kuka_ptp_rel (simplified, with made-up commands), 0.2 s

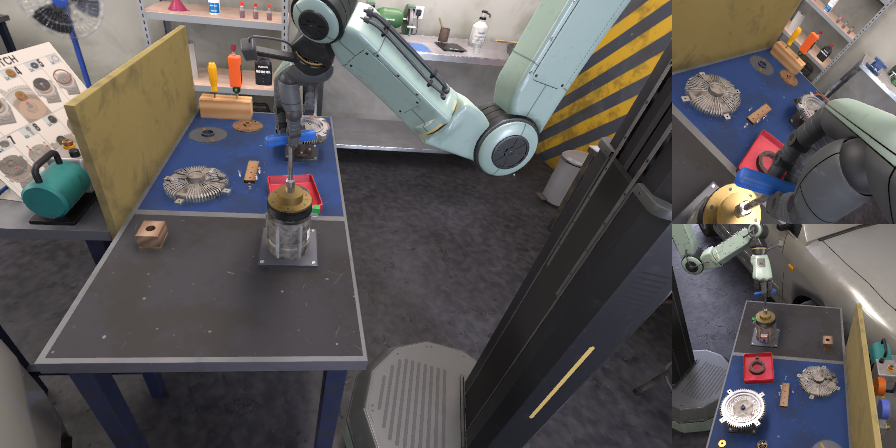R joints -19 5 120 -39 -112 59, 512 27 287, 0 0 -100, 50 -87 -1, 12, tips 17 38 149, 30 65 149, 8 72 150, -14 52 68. Torso joints 836. Base. Camera 291 645 582, 14 -78 -61, -96 -25 9

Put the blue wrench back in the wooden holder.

PTP_REL {A1 1.10, A2 -2.07, A3 2.44, A4 3.20, A5 4.35, A6 -6.66}
GRIP(0.0)
